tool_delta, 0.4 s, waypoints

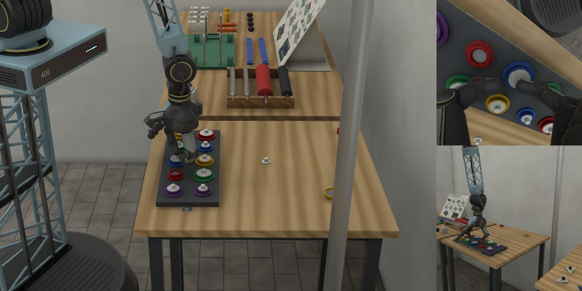R -107 891 1531, -3 100 5, -49 -6 87, 19, tips 0 -22 158, 30 124 158, 0 20 160, -30 124 157. Camera 934, 0 49 87, 100 0 0

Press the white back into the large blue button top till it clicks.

R500500520500500500501t500500500i500501499m500500500r500501499
